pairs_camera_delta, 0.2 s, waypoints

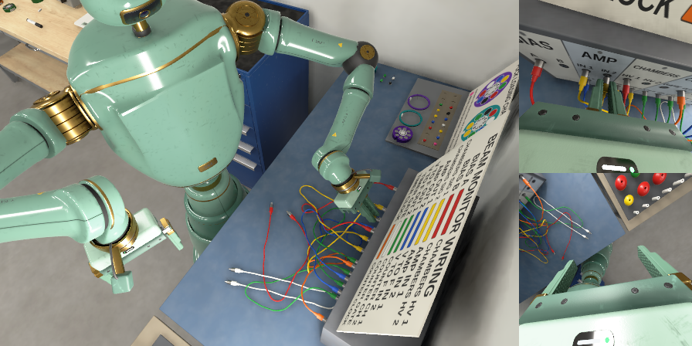R -206 164 630, 11 56 82, -83 51 -23, 110. L 309 116 926, 63 69 36, -56 72 -40, 11. Base. Camera 993, -11 -56 -82

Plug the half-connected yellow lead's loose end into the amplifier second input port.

R: position x=+1 y=+1 z=+0 rotation rx=+0.0 ry=-0.1 rz=+0.0 | L: position x=+8 y=+4 z=-4 rotation rx=+0.3 ry=+0.4 rz=+0.0 grip=-11 | base forward=+0 left=+0 turn_left=+0.0
